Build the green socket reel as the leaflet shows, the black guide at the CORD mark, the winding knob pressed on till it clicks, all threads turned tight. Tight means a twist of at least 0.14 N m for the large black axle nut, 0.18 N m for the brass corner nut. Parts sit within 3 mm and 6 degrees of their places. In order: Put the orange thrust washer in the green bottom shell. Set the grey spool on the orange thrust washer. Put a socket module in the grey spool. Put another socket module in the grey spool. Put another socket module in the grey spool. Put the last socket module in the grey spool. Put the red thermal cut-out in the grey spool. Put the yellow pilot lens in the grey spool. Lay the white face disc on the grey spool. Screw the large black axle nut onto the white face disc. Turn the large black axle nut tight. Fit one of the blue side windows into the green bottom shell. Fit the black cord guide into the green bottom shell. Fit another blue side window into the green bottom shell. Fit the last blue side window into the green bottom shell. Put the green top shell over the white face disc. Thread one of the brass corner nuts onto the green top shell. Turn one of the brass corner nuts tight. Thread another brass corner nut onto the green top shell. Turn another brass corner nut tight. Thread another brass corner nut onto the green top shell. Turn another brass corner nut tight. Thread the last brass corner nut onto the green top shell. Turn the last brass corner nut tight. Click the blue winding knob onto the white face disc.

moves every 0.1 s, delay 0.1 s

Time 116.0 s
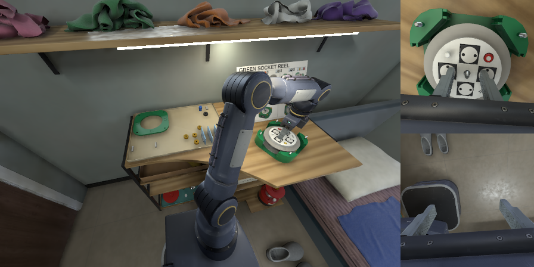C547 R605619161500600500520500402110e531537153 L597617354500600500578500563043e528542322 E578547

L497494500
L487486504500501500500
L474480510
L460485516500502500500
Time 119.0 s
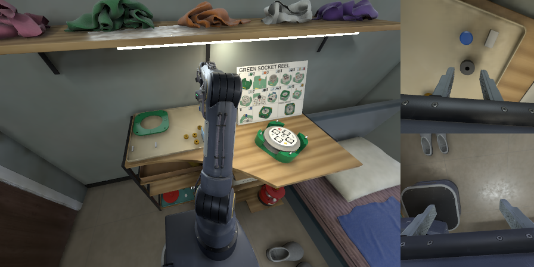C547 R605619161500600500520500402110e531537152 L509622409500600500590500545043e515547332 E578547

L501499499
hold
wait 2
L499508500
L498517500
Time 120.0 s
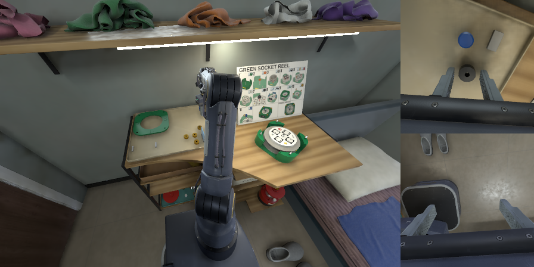C547 R605619161500600500520500402110e531537152 L509630409500600500590500545043e516549334 E578547

hold
L499499499500500500460
L500499500500500500460
L500499500500500500460
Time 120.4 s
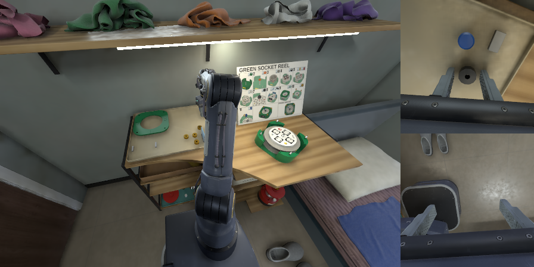C547 R605619161500600500520500402110e531537152 L509630409500600500590500545043e516549334 E578547

hold
L499499499500500500471
hold
hold
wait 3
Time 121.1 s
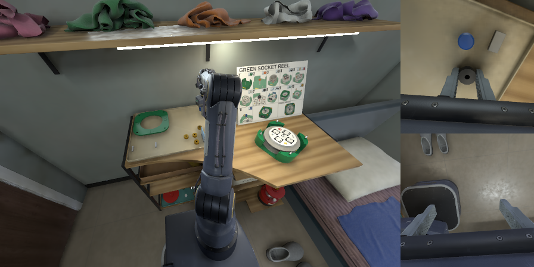C547 R605619161500600500520500402110e531537152 L509630409500600500590500545028e516549334 E578547

L500492499
L501483498
L508473492
L516469483
L527474472
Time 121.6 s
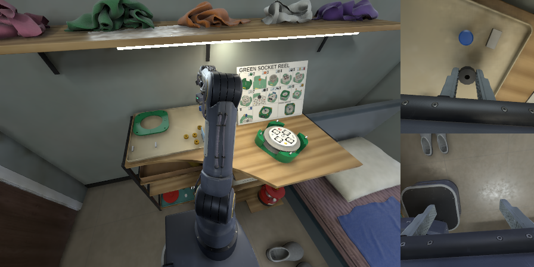C547 R605619161500600500520500402110e531537152 L511623407500600500590500545028e515545329 E578547

L534483464
L538489461
L538490461
L540490462499499499500
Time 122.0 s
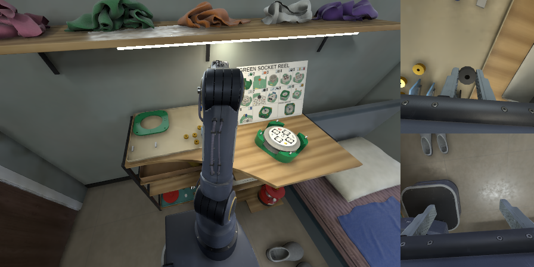C547 R605619161500600500520500402110e531537152 L523616395500600500590500545028e512539319 E578547

L541490463
L542489465
L543489467
L545489470500499500500
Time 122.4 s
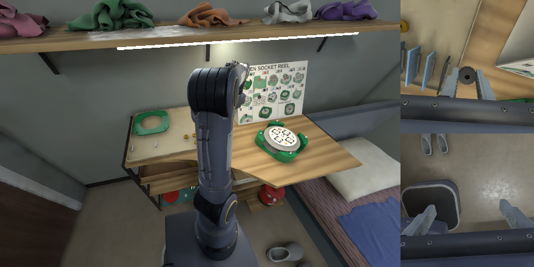C547 R605619161500600500520500402110e531537153 L542612378500600500589500545028e506536310 E578547

L547490472
L548490475
L549490477
L551489480
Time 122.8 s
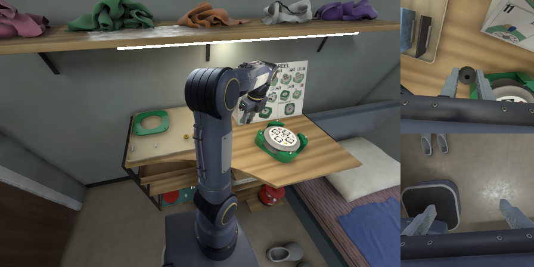C547 R605619161500600500520500402110e531537153 L562608367500600500589500546028e509536312 E578547

L550490482500499500500
L551490482
L551490483
L545491485
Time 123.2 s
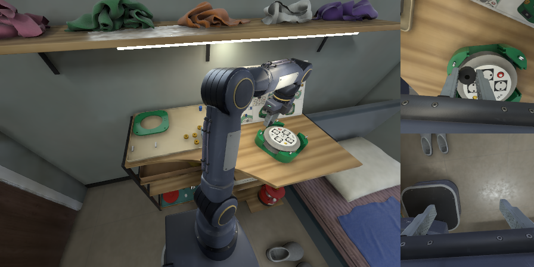C547 R605619161500600500520500402110e531537153 L584604359499600500588501547028e520539318 E578547

L538493487
L523501492
L508509497
L499508500
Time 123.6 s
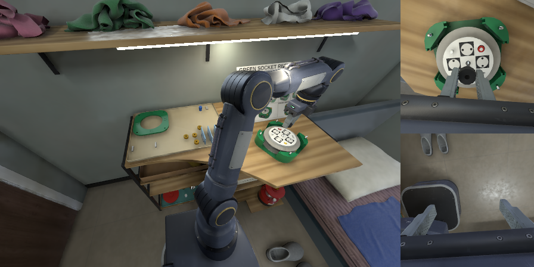C547 R605620161500600500520500402110e531537153 L597603355499600500588500547028e527541320 E578547

hold
hold
hold
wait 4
L500510498500499499500e498501504
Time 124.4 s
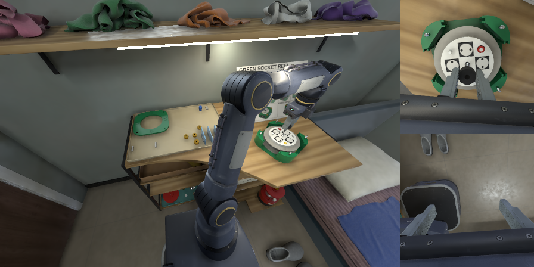C547 R605619161500600500520500402110e531537153 L597604355500600500588500547028e527541319 E578547

L501519496
L500521497
L500517498
L499512500
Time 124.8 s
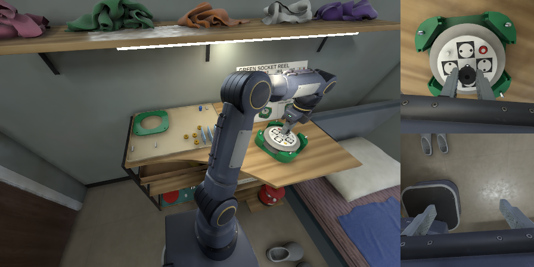C547 R605620161500600500520500402110e531537153 L597612354500600500588500548028e527542321 E578547

L499509500
L499507500
L499505500
L499503500
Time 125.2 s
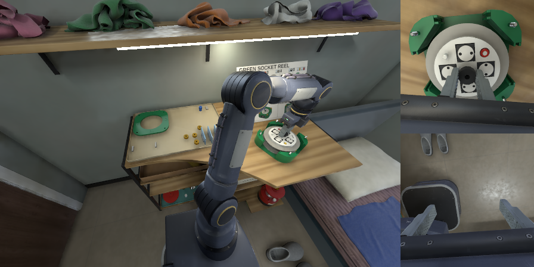C547 R605620161500600500520500402110e531537153 L597615354501600500588500548028e527542321 E578547

hold
hold
L499503500500521500500
L499503500500542500500
L499503500500553500500
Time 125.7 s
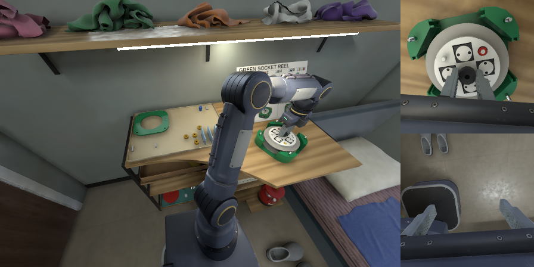C547 R605620161500600500520500402110e531537153 L597615354501600500598500521028e527542322 E578547

L499503500500554500500
L499503500500555500500
L499503500500555500500
L499503500501555500500
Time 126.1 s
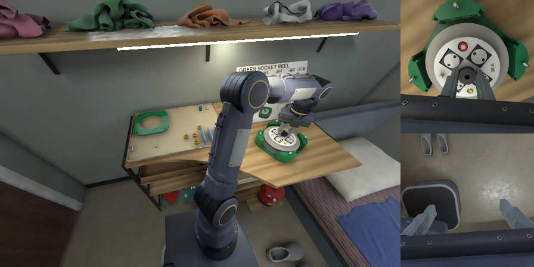C547 R605620161500600500520500402110e531537153 L597615354500600500585499447028e527543323 E578547

L498503500501554500500
L498503500500554500500
L498503500500554501500
L498503500501554501500
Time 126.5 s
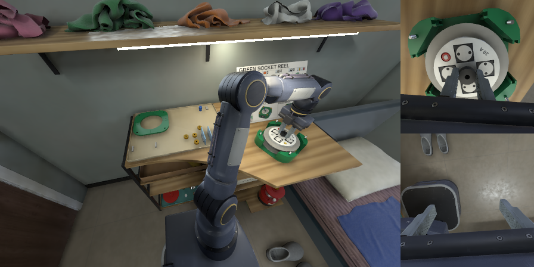C547 R605620161500600500520500402110e531537153 L597615354501600500526500403028e526543324 E578547

L498503500501555500500
L498503500500554500500e497504507
L498502500500555500500
L498502500501555500500
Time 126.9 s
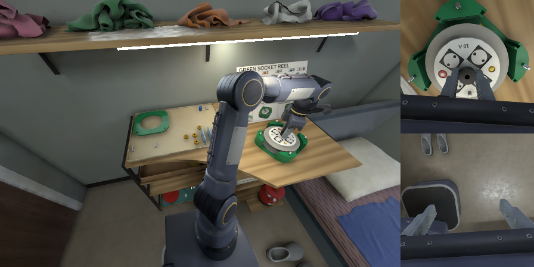C547 R605620161500600500520500402110e531537153 L597615354501600499451500413028e525544326 E578547

L498502500501555500500
L498502500501554500500
L498502500501554500500
L498502500501555500500
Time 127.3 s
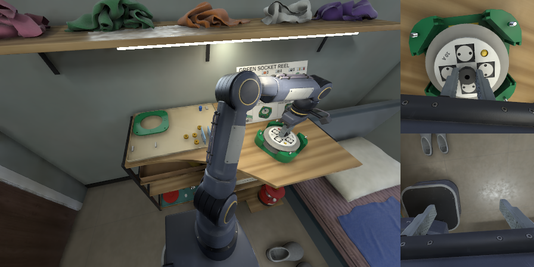C547 R605620161500600500520500402110e531537153 L597615354501600500404501471028e524545328 E578547

L499502500500555500500
L499502500500555500500
L499502500500555500500e497505508
L499502501501554500500
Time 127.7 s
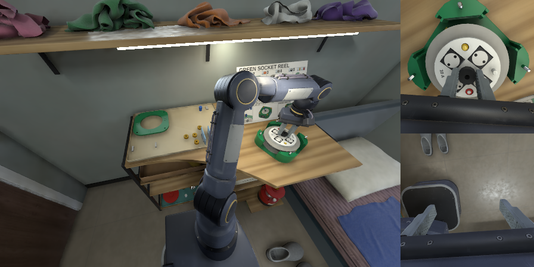C547 R605620161500600500520500402110e531537153 L597615354501600500412501548028e523546330 E578547

L499502501501550500500
L499502500500533500500
L499502500500513500500
hold
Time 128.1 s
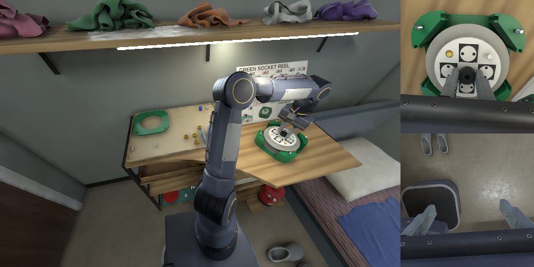C547 R605620161500600500520500402110e531537153 L597615354501600500443500582028e523547331 E578547

hold
L499502500500500500514
hold
hold
hold
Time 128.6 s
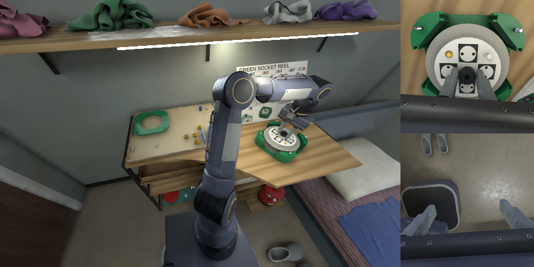C547 R605620161500600500520500402110e531537153 L597616354501600500444500583042e523547331 E578547

L499499500500488500500
L499498500500467500500
L499498500500451500500
L499498499500445500500
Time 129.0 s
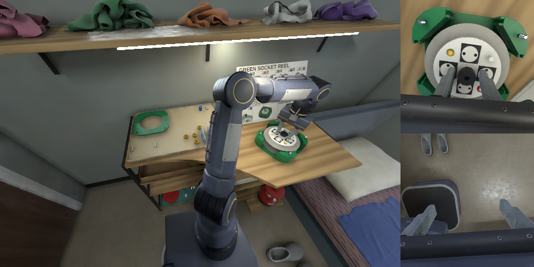C547 R605619161500600500520500402110e531537152 L597616354500600500421500562042e523546330 E578547

L499498499499445500500
L499498500500443500500
L499498500500445500500
L500498499500444500500
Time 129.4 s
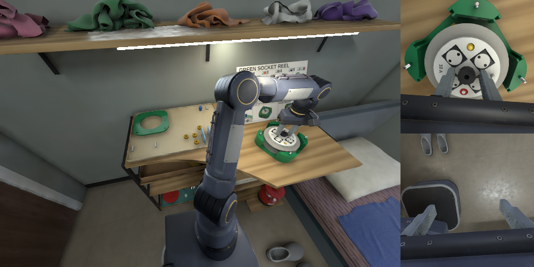C547 R605619161500600500520500402110e531537152 L597616354500600500401500487042e524545328 E578547

L499498500500444500500
L499498500500443500500
L499499500500444500500
L500499500500445500500e501500499
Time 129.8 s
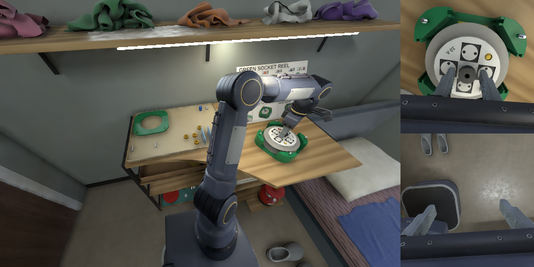C547 R605619161500600500520500402110e531537153 L597615354500600500440500420042e525544326 E578547

L499500500499444500500
L499500499499444500500
L499499499500444500500
L499499499500444500500
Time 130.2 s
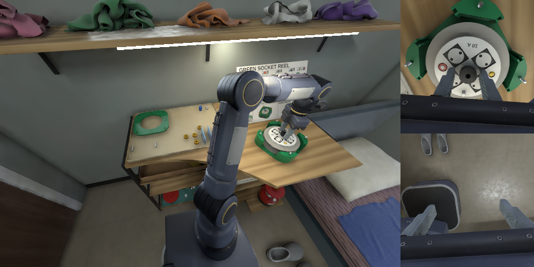C547 R605619161500600500520500402110e531537152 L597615354500600500516500401042e526543325 E578547

L499499500500445500500
L500499500500445500500
L500499500500444500500
L499500500500443499500
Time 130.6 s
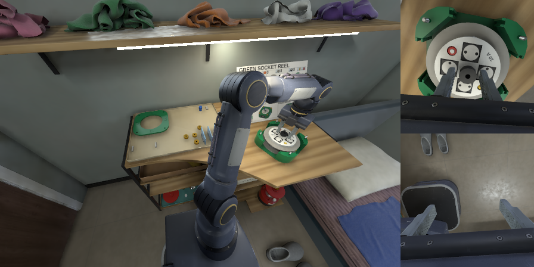C547 R605619161500600500520500402110e531537153 L597615354500600500582500443042e527543323 E578547

L499500500500445499500
L499499499499445500500
L499499500499444500500
L499499500500444500500
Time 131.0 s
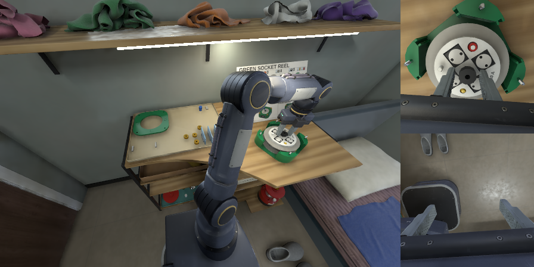C547 R605619161500600500520500402110e531537153 L597615354500600499598500519042e528542321 E578547

L499499499500445500500
L499499499500445500500
L499499500500444500500e500500499
L499499500500444500500
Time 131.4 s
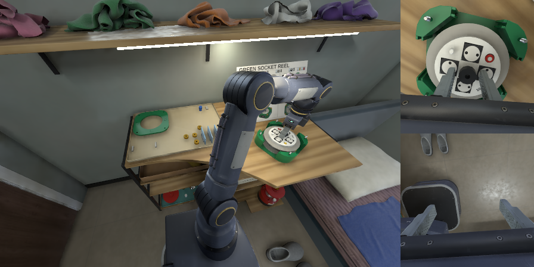C547 R605619161500600500520500402110e531537153 L597615354500600500555500584042e528541320 E578547

L499500501500457500500
L500499499500478500500
hold
hold
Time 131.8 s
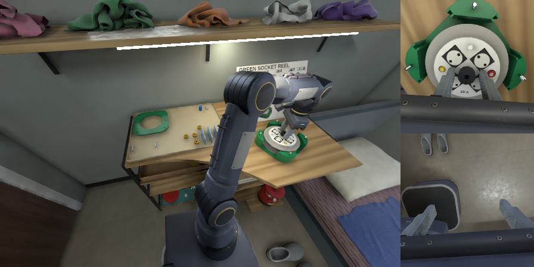C547 R605619161500600500520500402110e531537153 L597615354500600500508500600042e529541319 E578547

L499500500500501499460
L499500500500501499460
L499499500500500500460
hold
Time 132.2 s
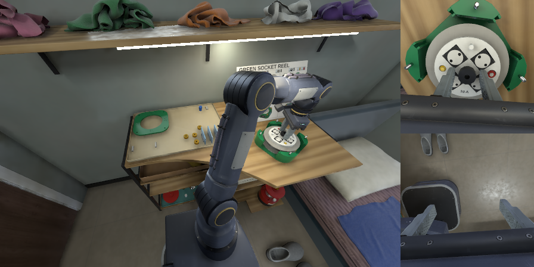C547 R605619161500600500520500402110e531537153 L597615354501600500508500600042e528541319 E578547

L499499500500500500464
hold
L499500500500512500500
L499500500500533500500
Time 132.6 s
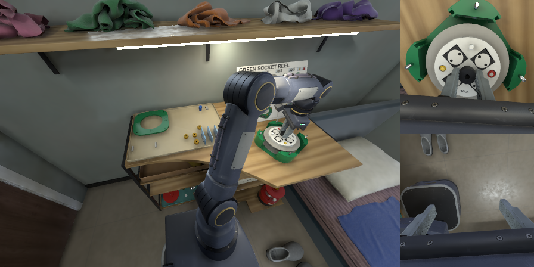C547 R605619161500600500520500402110e531537153 L597615354500600500510500600027e528541319 E578547

L499501500500549500500
L499501500500555500500
L499501500501556500500
L499502500501555500500
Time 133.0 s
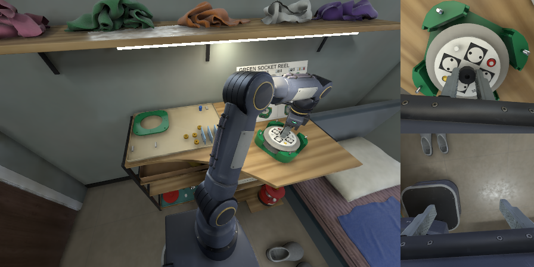C547 R605619161500600500520500402110e531537153 L597615354500600500570500571027e528542321 E578547

L499502500500556500500
L499502500500557500500
L499502500501555500500
L499502500501556499500
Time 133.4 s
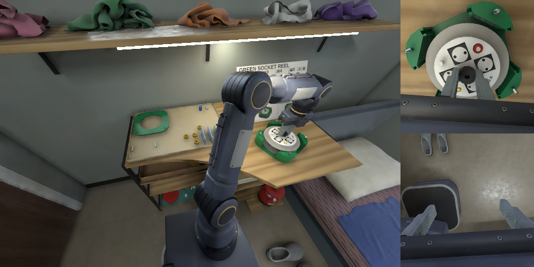C547 R605619161500600500520500402110e531537153 L597615354500600499600500500027e527542322 E578547

L499502500501556499500
L499502500500555500500
L499502500500556500500e496503507
L498502500501556500500
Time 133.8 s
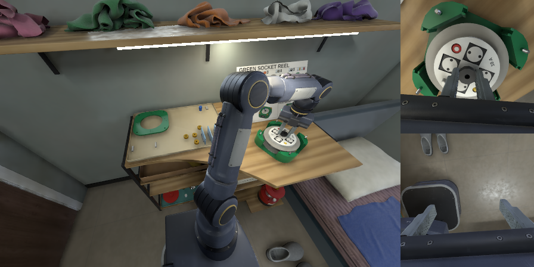C547 R605619161500600500520500402110e531537153 L597615354500600500570500428027e526543324 E578547

L498502500500556500500
L498502500500556500500
L498502500501555500500
L498502500501556500500
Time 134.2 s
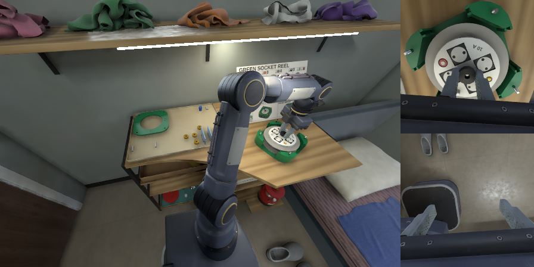C547 R605620161500600500520500402110e531537153 L597615354500600500496500400027e525544326 E578547

L498502500500555500500
L498502500500555500500
L498502500500555499500
L498502500500555499500
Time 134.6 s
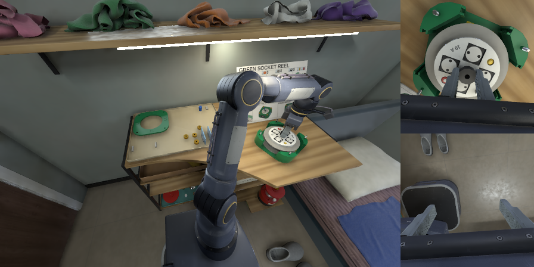C547 R605620161500600500520500402110e531537153 L597615354500600500427500432027e525545327 E578547

L499502500501556500500
L499502500501555500500
L499502500500554499500e496504508
L499502500500556499500
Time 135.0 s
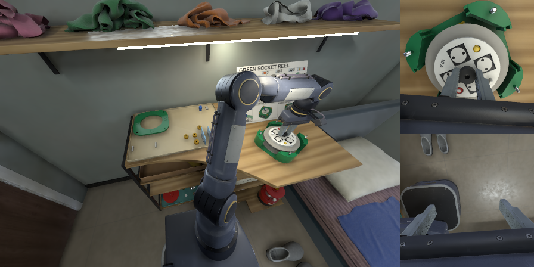C547 R605619161500600500520500402110e531537153 L597615354500600500400500505027e524546329 E578547

L499502500500556499500
L499502500500556499500
L499502500500544499500
L499502500500523499500
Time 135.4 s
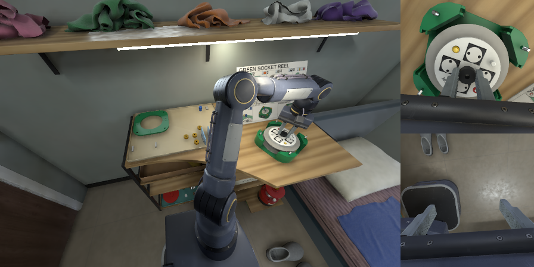C547 R605620161500600500520500402110e531537153 L597615354500600500433500574027e523547331 E578547

hold
hold
L499502500500500499515
hold
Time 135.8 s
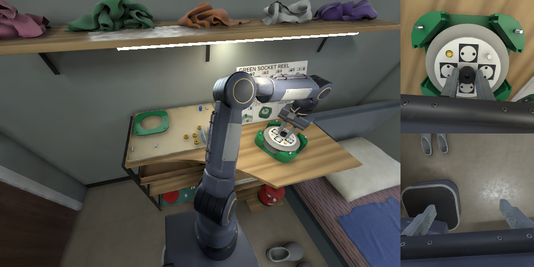C547 R605620161500600500520500402110e531537153 L597615354500600500442500581027e523547331 E578547

hold
hold
L499499500500496500500
L499498500500478500500
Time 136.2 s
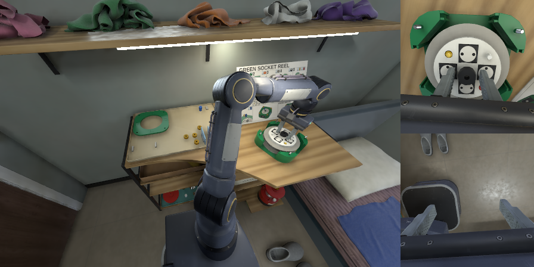C547 R605620161500600500520500402110e531537153 L597616354500600500441500580042e523547331 E578547

L499498500500458500500
L500498499500448500500
L500498499500445500500
L500498499500445500500
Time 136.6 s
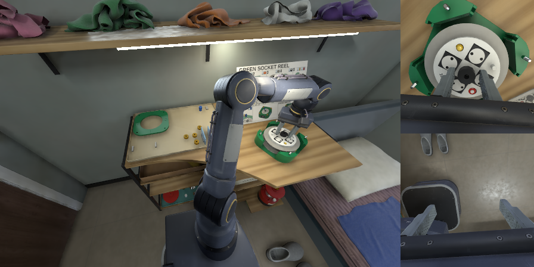C547 R605620161500600500520500402110e531537153 L597616354500600500403500526042e524546329 E578547

L499499500500445500500
L499499500500445499500
L499499500500445499500
L499499499499446500500
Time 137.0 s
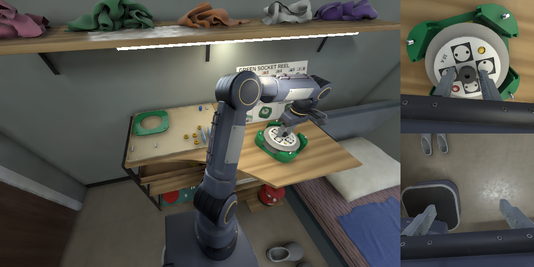C547 R605620161500600500520500402110e531537153 L597615354501600500414501449042e524545327 E578547

L499500499499446500500
L499500500500446500500e501500499
L499499499500446500500
L499499500499446500500
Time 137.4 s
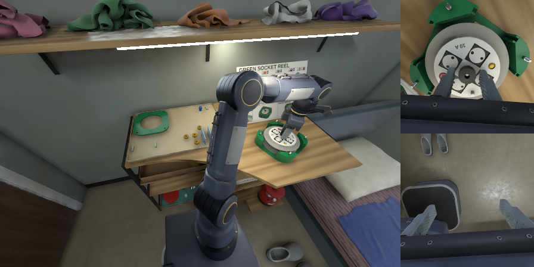C547 R605619161500600500520500402110e531537153 L597616354501600500474500403042e525544326 E578547

L500499499499445500500
L500499500500445500500
L499499500500446500500
L499499500500445500500
